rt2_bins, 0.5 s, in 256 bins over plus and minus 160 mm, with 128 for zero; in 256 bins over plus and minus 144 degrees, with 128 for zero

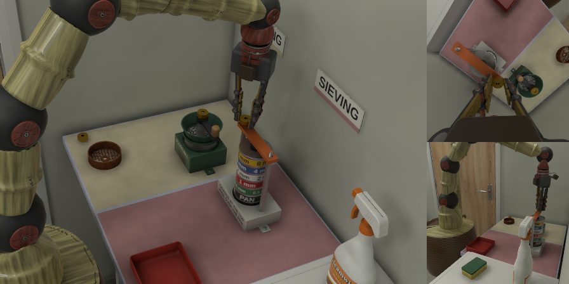R 614 78 246, 0 0 -100, -61 80 1, 27. Camera -75 -809 1088, 43 64 -64, 86 -51 7

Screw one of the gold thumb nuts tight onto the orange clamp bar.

0 128 128 128 128 128 117 173
